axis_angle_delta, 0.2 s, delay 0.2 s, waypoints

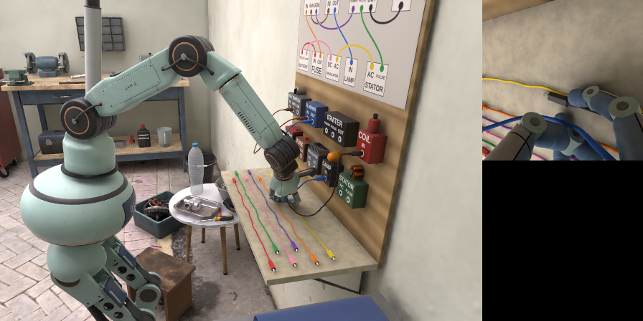R 576 -55 18, 21 52 -83, -37 -74 -56, 27, tips 0 29 102, 16 6 145, -16 8 146. Base. Camera 329 -1035 547, 9 92 -37, 100 -9 1

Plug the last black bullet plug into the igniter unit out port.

position: 0.0 0.2 -0.4; rotation: 0.25 0.48 -0.84 0.2; gripper: 1.1; thumb: 0.0 0.0 0.0; index: -1.5 -0.5 -0.5; middle: 1.2 -0.5 -0.3
base: 0.0 0.0 0.0
